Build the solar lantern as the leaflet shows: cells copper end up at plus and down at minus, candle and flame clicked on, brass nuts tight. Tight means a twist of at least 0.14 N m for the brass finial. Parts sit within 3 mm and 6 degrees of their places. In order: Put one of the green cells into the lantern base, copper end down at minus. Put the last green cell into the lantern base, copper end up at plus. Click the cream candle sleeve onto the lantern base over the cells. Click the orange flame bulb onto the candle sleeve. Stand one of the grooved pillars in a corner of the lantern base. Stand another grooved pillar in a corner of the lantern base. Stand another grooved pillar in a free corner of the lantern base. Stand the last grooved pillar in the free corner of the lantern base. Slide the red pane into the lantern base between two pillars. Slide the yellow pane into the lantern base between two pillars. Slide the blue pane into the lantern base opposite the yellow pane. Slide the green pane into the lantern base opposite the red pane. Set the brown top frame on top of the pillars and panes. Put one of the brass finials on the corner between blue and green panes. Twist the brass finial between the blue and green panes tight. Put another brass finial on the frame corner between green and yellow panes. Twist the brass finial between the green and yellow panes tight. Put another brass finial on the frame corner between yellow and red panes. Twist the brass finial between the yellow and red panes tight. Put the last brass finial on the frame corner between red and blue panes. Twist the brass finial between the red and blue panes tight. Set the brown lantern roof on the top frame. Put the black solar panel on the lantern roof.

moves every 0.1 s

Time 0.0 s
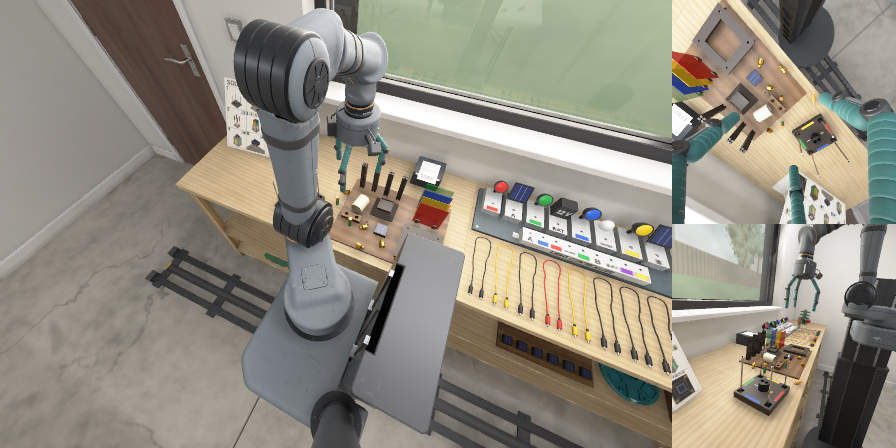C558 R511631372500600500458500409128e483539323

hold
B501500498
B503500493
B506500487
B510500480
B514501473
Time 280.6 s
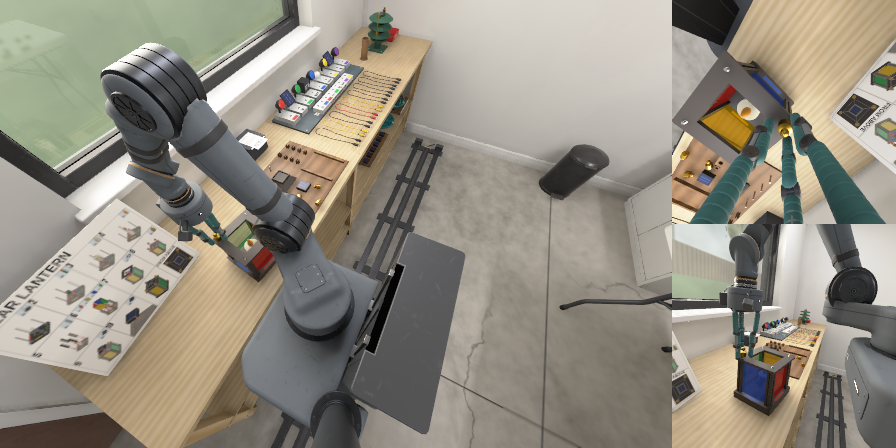C558 R406666338501600501450502413032e440546326

R500500500500445500500
R500500500499445500500
R500500500499445500500
R500500500500445500500
R500500500500444500500
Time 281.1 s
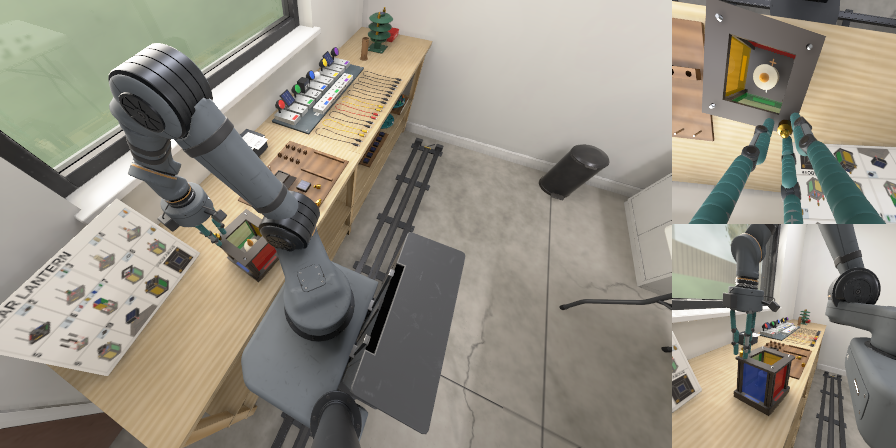C558 R406666339500600502550502413031e442547327

R500499500500444500500
R500499500499445500500
R500500500499445500500
R500500500500445500500
R499500500500445501500
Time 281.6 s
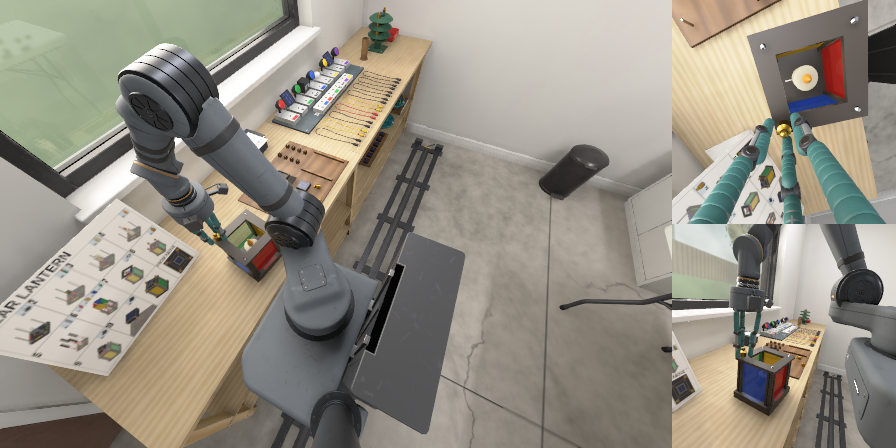C558 R406666338498600500600502500031e444547328

R500500500500445500500
R500500500500448500469
R500500500500468500500
R500500500500489500500
hold
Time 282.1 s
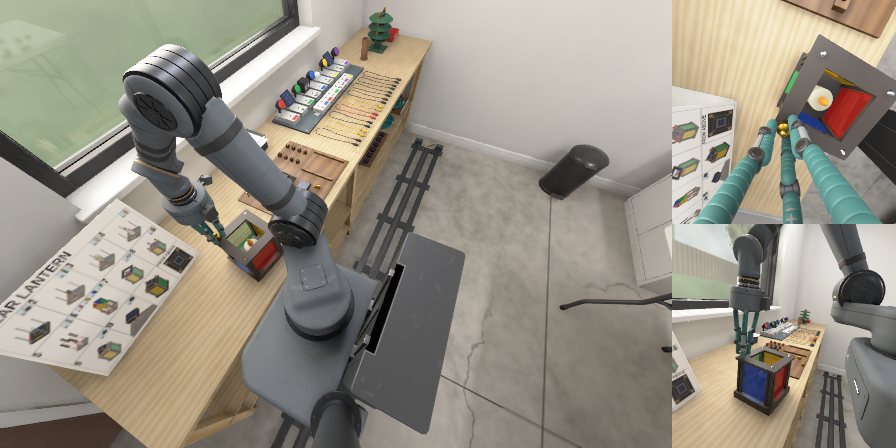C558 R406666338498600499582502557021e445548329

R500500500
hold
hold
hold
R500500500500504500500
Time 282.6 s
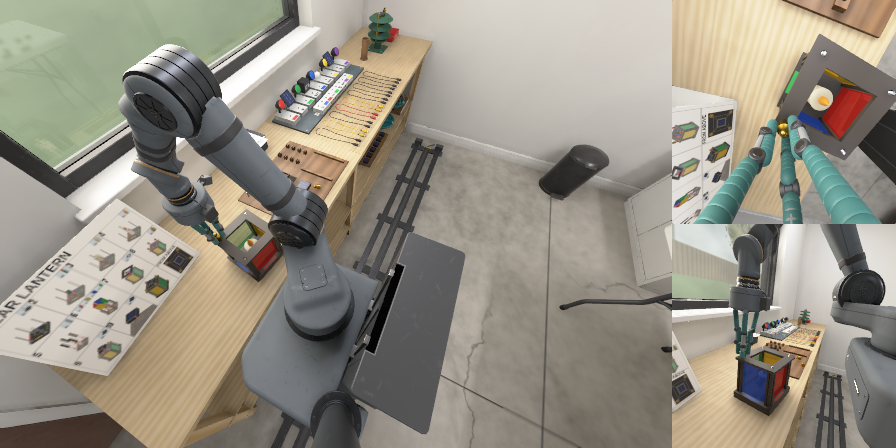C558 R406666338498600499582502557020e445548329

R500500500500523500500
R500500500500544500500
R500500501500553500500
R500500501500555500500
R500500501500556500500
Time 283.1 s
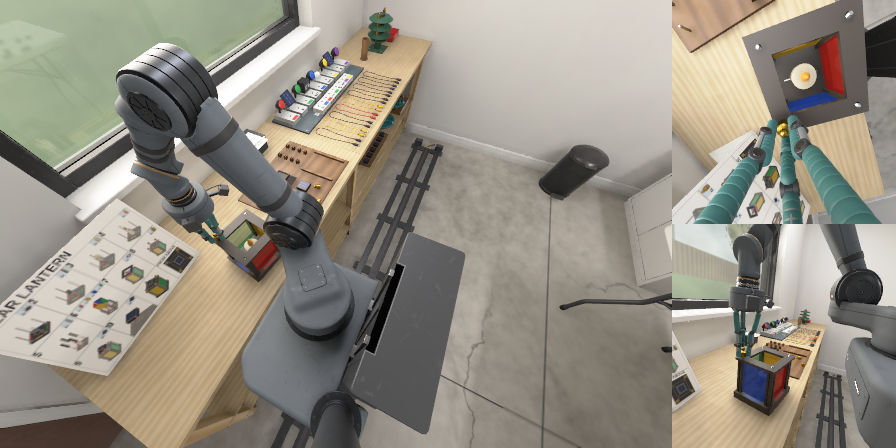C558 R406666339498600501597502474020e444547328

R500500501500555500500e499501500
R500500501500555500500
R501500501500555500500
R500500501500556499500
R501500501500556500500
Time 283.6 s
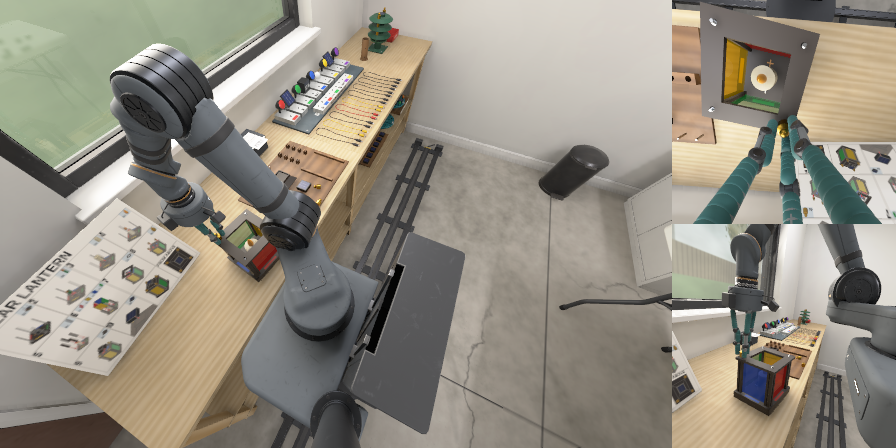C558 R406666339500600502526501403020e442547327

R501500501500555500500
R501500501500555500500
R501500501500556500500
R501500500500556500500
R501500500500555500500
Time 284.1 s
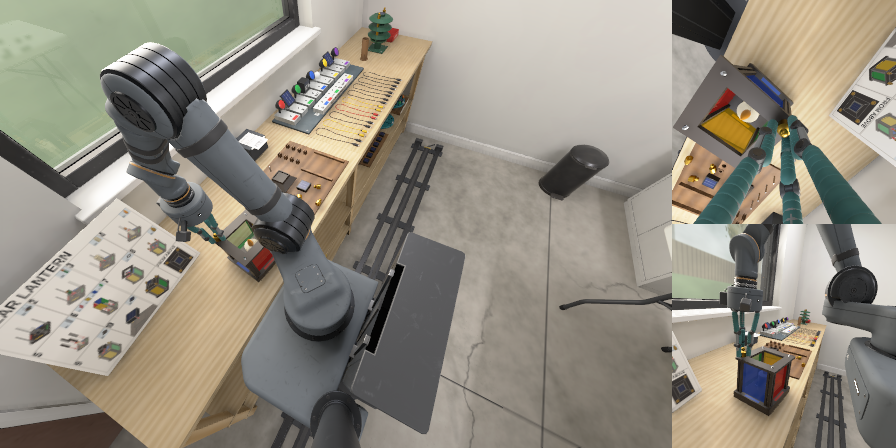C558 R406666338501600501437501422020e440546327

R501500500500555499500
R501500500500556499500
R501500500500556500500
R501500500500555500500
R501500500500555499500e499500501
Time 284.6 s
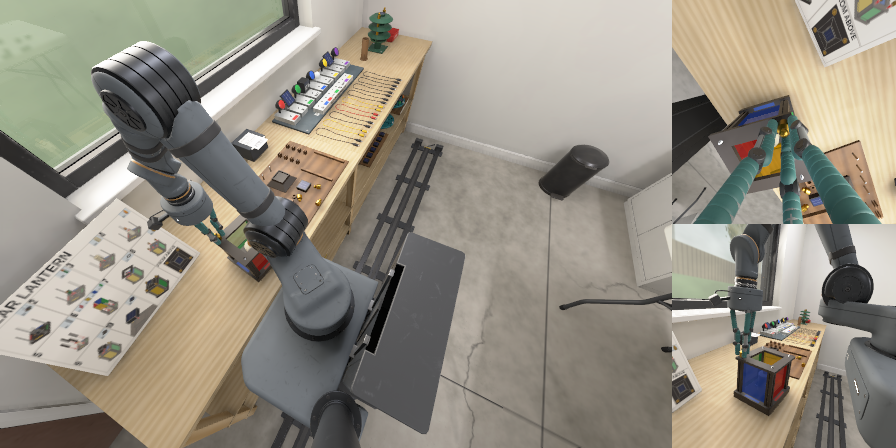C558 R406666338501600499403501526020e439546326

R501501500500555499500
R501501500500555500500
R501501500500555499500
R501501500500556499500
R501501500500556499500
